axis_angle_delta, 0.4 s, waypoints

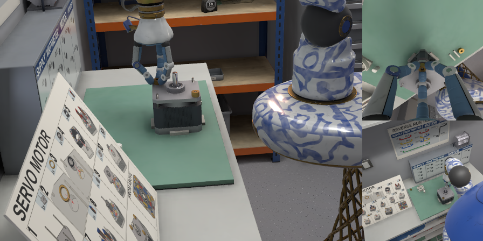R 448 -43 116, -1 4 -100, -98 -20 0, 12, tips 0 -15 147, 12 7 147, -12 7 146. Base. Camera 451 1180 583, -4 -90 -43, -100 7 -5

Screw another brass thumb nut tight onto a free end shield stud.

position: 0.0 0.0 0.0; rotation: -0.02 0.08 -1.00 5.8; gripper: 0.0; thumb: 0.0 1.2 -0.6; index: -1.4 -0.7 -0.8; middle: 1.1 -0.7 -0.7
base: 0.0 0.0 0.0
